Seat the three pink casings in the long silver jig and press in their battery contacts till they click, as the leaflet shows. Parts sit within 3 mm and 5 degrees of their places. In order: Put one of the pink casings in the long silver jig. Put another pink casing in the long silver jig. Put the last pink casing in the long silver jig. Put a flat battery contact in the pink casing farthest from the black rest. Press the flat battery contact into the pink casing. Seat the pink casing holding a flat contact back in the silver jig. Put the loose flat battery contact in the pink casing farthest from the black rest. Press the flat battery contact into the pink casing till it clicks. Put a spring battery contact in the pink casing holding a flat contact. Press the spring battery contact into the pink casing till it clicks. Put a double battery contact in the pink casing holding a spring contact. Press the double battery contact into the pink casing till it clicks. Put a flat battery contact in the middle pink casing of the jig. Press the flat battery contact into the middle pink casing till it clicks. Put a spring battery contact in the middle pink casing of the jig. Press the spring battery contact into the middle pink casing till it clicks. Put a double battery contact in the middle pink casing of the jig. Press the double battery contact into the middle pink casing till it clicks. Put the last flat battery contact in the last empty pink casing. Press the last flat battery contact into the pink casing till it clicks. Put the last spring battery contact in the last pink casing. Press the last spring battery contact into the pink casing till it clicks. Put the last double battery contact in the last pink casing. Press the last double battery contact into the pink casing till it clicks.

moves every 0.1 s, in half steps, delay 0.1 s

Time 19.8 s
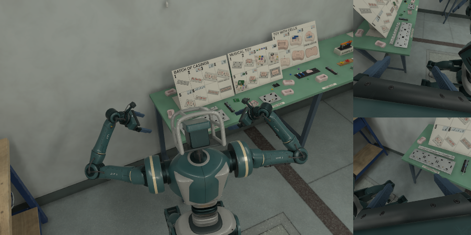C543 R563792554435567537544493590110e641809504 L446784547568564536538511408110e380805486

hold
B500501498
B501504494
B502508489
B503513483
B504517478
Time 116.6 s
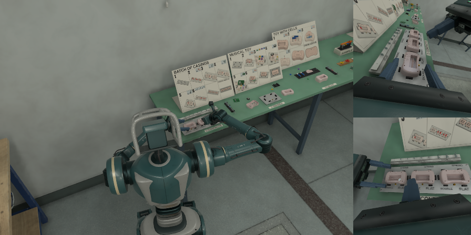C543 R525832604457567561581498559000e596793512 L499844601586537535538500408069e400838529

hold
L499504498
hold
hold
L500500500500500500475
hold
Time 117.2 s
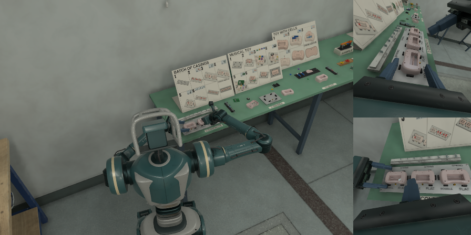C543 R525832604457567561581498559000e596793512 L499846601586537535538500408069e400839528

hold
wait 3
L500500500500500500493
L500500500500500500504
L500498500
L500486500
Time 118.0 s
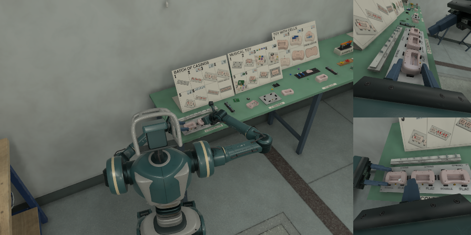C543 R525832604457567561581498559000e596793512 L499846601586537535538500408050e400839528

L500476500
L497476502504498502500
L492482505510496505500
L490488504513496506500
L490490504512498504500
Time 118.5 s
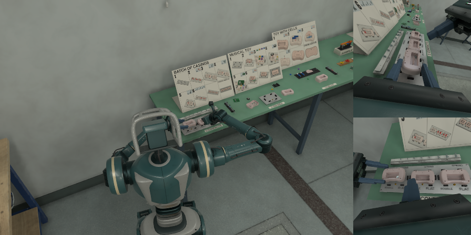C543 R525832604457567561581498559000e596793512 L498840601584537540540507409050e398837529

L490490504510498505500
L489490505511496507500
L488492503511496507500
L490492504511498507500
L492492503510498505500
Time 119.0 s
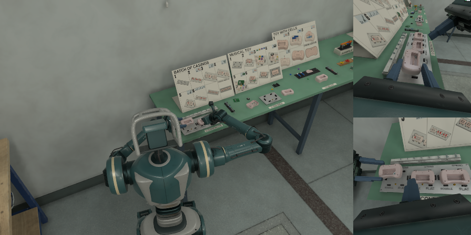C543 R525832604457567561581498559000e596793512 L495838602581538546542519411050e396836529

L492494503509498504500
hold
L498500501
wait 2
L500500500507502503500
L498500501514504508500
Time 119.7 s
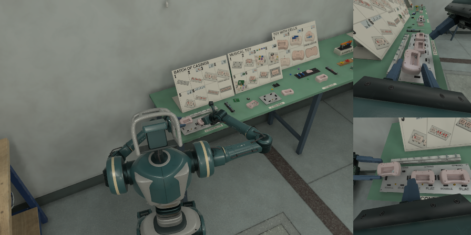C543 R525832604457567561581498559000e596793512 L494837603580537548542524412050e395836529

L499498503519506512500
L499498503525508513500
L498500504528510515500
L498500504528512515500
L498498504528510515500
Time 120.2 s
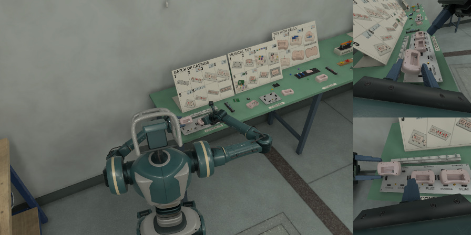C543 R525832604457567561581498559000e596793512 L494837603579536550533544417050e393835530

L497500502529510517500
L498500501529510517500
L498500501528510515500
L498500501528510515500
L498500501528508515500
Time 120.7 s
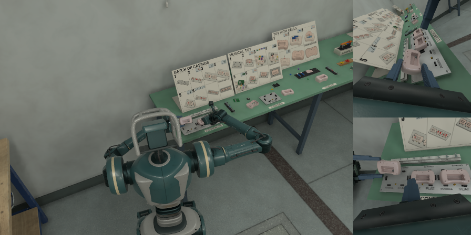C543 R525832604457567561581498559000e596793512 L493837604579533552517570431050e390832531

L498500501529508517500
L498500501529510517500
L498500501528510515500
L498502501528508515500
L500502500529508517500
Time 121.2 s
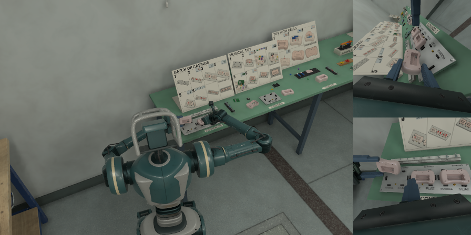C543 R525832604457567561581498559000e596793512 L493837604578530554499588452050e388829532

L502500499528508518500
L502500499528510518500
L502498499528510518500
L501500497528510518500
L502498496527510516500
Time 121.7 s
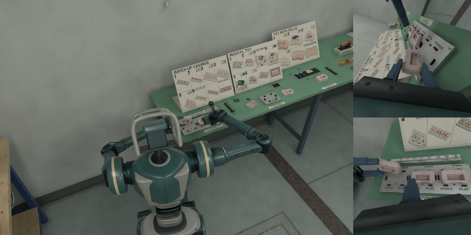C543 R525832604457567561581498559000e596793512 L493837604578528556479596482050e386825533

L502500499526508515500
L502498499524508516500
L500500500519506512500
L501500497511504507500
L499500498505502504500
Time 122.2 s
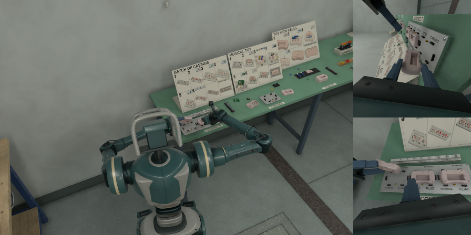C543 R525832604457567561581498559000e596793512 L493837603579526556467594504050e385823534

L500498500
hold
hold
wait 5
Re500508500
hold
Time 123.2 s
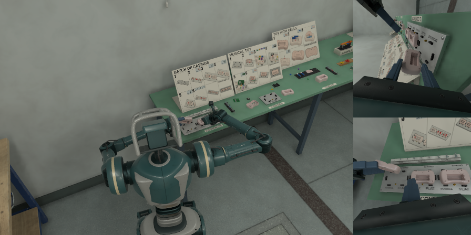C543 R525832604457567561581498559000e596793512 L493837603579526556465594506050e385823534

hold
Re498498501
R500500500e498498501
Re498500501
Re498500501
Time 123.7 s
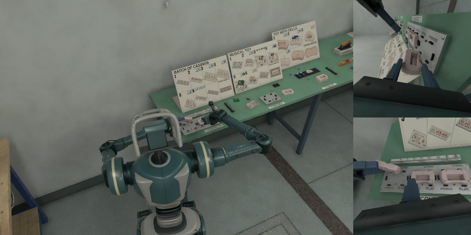C543 R525832604457567561581498559000e596793512 L493837603579526556465594506050e385823534

Re498500501
Re498500501
Re498500501
Re498500501
R498500501e498500501
Re498502501
Re498502501
Re498500501 L500500500
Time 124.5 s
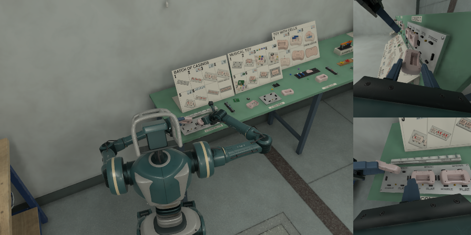C543 R524832604457567561581498559000e596794512 L493837603579526556465594506050e385823534

Re498500501
Re499500498
Re499500498
Re499500498
Re499500498
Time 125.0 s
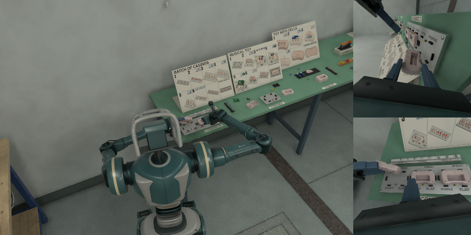C543 R524832604457567561581498559000e596794512 L493837603579526556465594506050e385823534

Re497500499
Re497500499
Re497556499 Le502500499
Re478650499
hold
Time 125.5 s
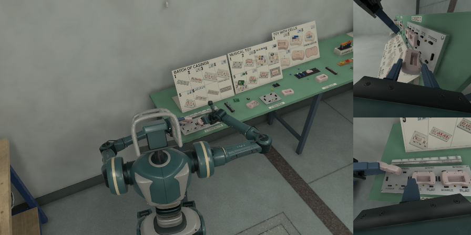C543 R521831604456567560579497561000e595795514 L493837603579526556465594506050e385823534

R525508499
hold
R553508498499514506510 L502498499502500499500
R542508495496516509508 L500500496501498497500
R517506494495512515500 L499502491501498494500
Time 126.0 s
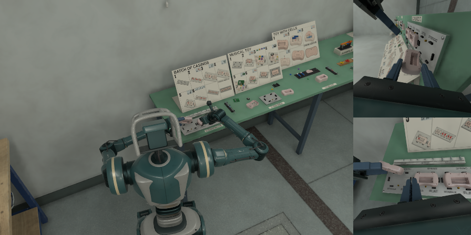C543 R524832603456566561581501558006e593812512 L494837603579525556466594506050e385824533

R493502493495510522500 L498502489501496494500
R485502491494514528500 L496500490501496494500
R484504489493516530500 L498500489503496493500
R485504488491514531500 L498502489502496492500
R485504488492514533500 L500502488500498493500
